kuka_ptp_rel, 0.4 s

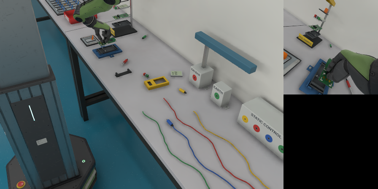R joints -50 56 120 -80 127, 185 -467 885, 2 -5 -100, 8 -100 5, 2, tips 14 38 124, 24 55 126, 5 54 125, -10 43 56. Torso joints 836. Base. Camera -1165 -49 1635, 69 -34 -64, -44 -90 0

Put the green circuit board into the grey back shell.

PTP_REL {A1 0.00, A2 0.03, A3 -0.08, A4 0.06, A5 0.00}
GRIP(0.0)
SET_base({forward 0.0, left 0.0, turn_left 0.56})
